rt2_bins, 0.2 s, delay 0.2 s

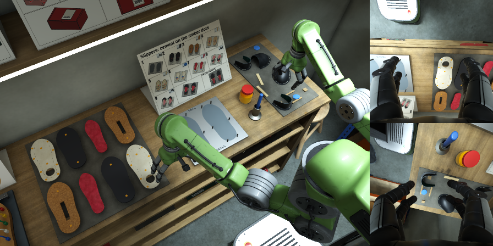R 531 -209 196, -1 0 -100, 95 31 -1, 66, tips 18 -41 147, 18 41 147, -18 41 147, -18 -41 147. L 435 393 193, 0 0 -100, 0 100 0, 126, tips 18 74 147, 18 -74 147, -18 -74 147, -18 74 147. Base. Camera 9 599 1192, 47 -28 -84, -52 -86 0

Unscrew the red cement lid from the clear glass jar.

0 152 153 120 128 127 141 121 128 128 128 128 128 128 128 128 128 128 128 128 128 128 128 128 128 128 0 128 128 128 128 128 128 128 128 128 128 128 128 128 128 128
